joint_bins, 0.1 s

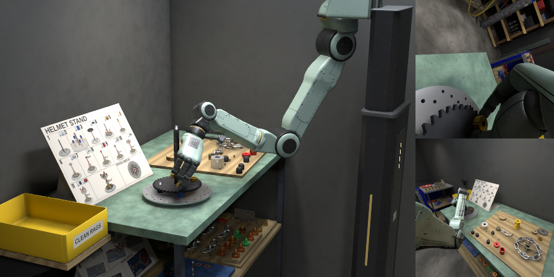R joints -50 24 97 29 -85 -73, 416 545 66, 35 25 -90, -51 86 4, 9, tips 19 35 148, 21 75 150, 8 52 88, -13 49 78. Torso joints 627. Camera -607 2163 763, 48 -84 -27, -87 -49 0

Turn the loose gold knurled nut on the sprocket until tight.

120 125 133 104 135 158 0 128 130 127 128 127 128 128 128 128 128 128 128 128
